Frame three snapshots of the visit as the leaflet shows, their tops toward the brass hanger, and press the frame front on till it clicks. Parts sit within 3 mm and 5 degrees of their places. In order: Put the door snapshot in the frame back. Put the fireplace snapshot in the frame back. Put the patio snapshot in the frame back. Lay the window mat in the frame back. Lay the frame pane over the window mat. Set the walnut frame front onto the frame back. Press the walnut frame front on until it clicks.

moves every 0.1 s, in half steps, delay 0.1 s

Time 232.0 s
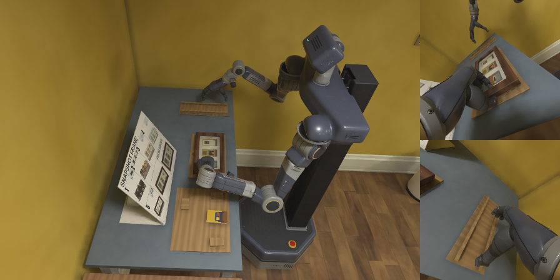C546 R520769591499600500400499501096t515482620i521612621m504612622r487612619l471610598e612758597 L513782469501596528501528404013t515473624i515433626m507455563r490457556l478458551e579769424

Lt500503500i500497499m500501509r500502507l501502506
Li500501499r500500504l500501503
Li500501500m500499504r500500503
Lr500500502l500500502
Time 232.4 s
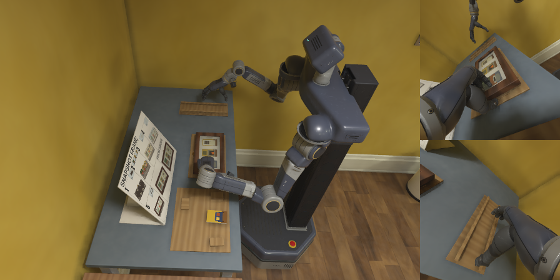C546 R520769591499600500400499501096t515482620i521612621m504612622r487612619l471610598e612758597 L513782469501596528501528404020t515478624i515429625m507457572r490459563l478461556e579769424

hold
Lm499500501r500500502
Lr500500502l501500502
L502496498m500500501r500501501
L502482498r500501501
L502466496500498500500t500505501i499496500
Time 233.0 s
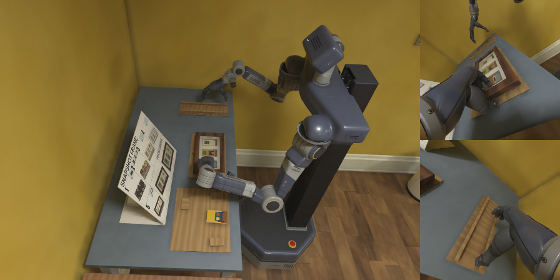C546 R520769591499600500400499501096t515482620i521612621m504612622r487612619l471610598e612758597 L513781469501596528501528404020t515477624i515429626m506456574r490459566l479461559e579768424

L506452488498488500500t500513501i500487500
L508444474494474500500t500521500i500480500
L513448450492460498500t500520500i500480500
R502498496 L517454428492450498500
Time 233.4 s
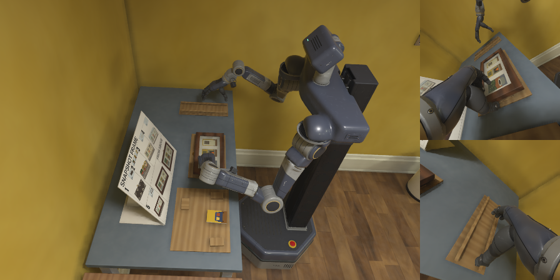C546 R520769591499600500400499501096t515482620i521612621m504612622r487612619l471610598e612758597 L514771465497597525514525404044t515493625i515412626m506456574r490460566l479461559e580769423

R500498480 L517462418492446498500
R499500462 L517468416490446496500
R497500442 L517472414490446494500
R495500426 L517474416492448494500
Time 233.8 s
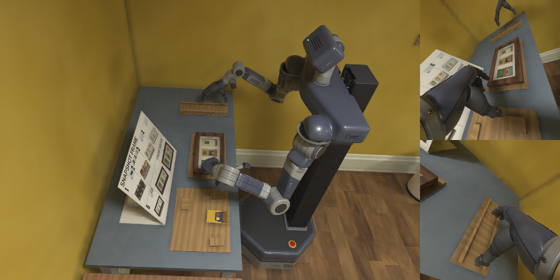C546 R519769585499600500400499501096t515482620i521612621m504612622r487612619l471610598e610759595 L517763447491598516551518416058t515503625i515404626m506456574r490460566l479461559e586771422

R495502410 L515478424492452494500
R494502402e464508489 L513482436494460494500
R494502398e456506491 L509486450496470496500
R494502398e446506487 L507490464496478496500
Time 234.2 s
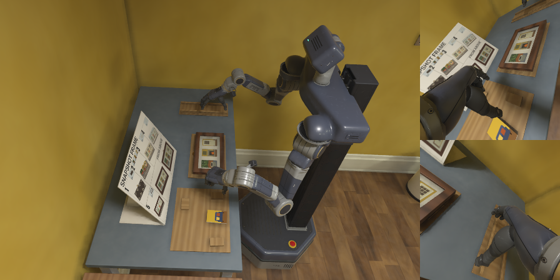C546 R518769568499600500400499501096t515482620i521612621m504612622r487612619l471610598e605761593 L520759432491599509575513435058t515503625i515404626m506456574r490460566l479461559e588771421

R494502398e440504483 L504494482
R494504398e436500481
R494504398e430498477
R492504400e426496471
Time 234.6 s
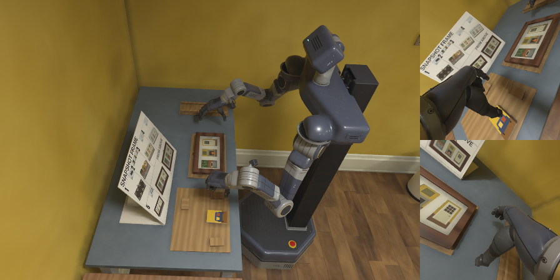C546 R516770546499600500400499501096t515482620i521612621m504612622r487612619l471610598e592762589 L520758428492599506582510443058t515503625i515404626m506456574r490460566l479461559e588770420

R492506400500500502500e425494463
R494506398e425492457
R494508398500500500500e427490449
R494510402e433488445
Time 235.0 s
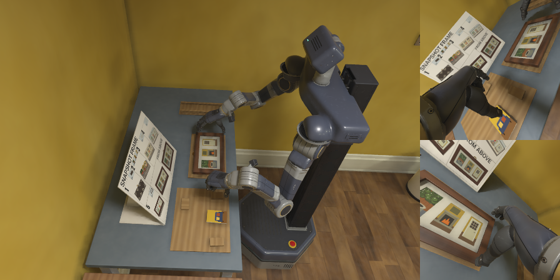C546 R515771524498600501400498501096t515482620i521612621m504612622r487612619l471610598e576761582 L520758428492599506581510443058t515503625i515404626m506456574r490460566l479461559e587770420

R495512412e447490449
R497514424e459492453
R499516446e475496466
R499516466
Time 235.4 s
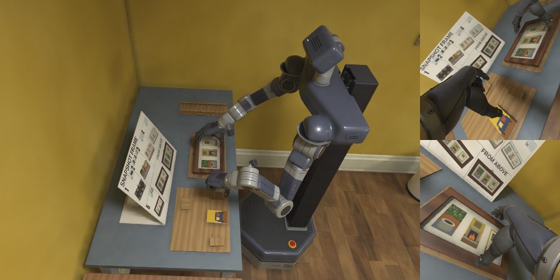C546 R513775503499600501400499501096t515482620i521612621m504612622r487612619l471610598e563758568 L520758427492599506581510443058t515503625i515404626m506456574r490460566l479461559e588770420

R500510484
hold
hold
hold
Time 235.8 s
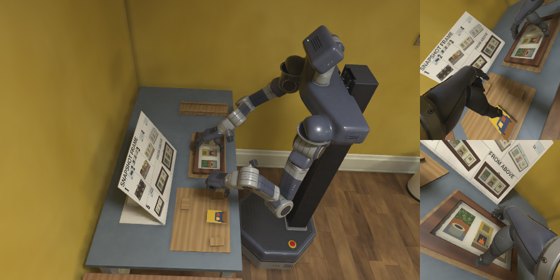C546 R513777499499600501400499501096t515482620i521612621m504612622r487612619l471610598e562758567 L520758427492599506581510443058t515503625i515404626m506456574r490460566l479461559e587770420

hold
hold
R502500504
hold
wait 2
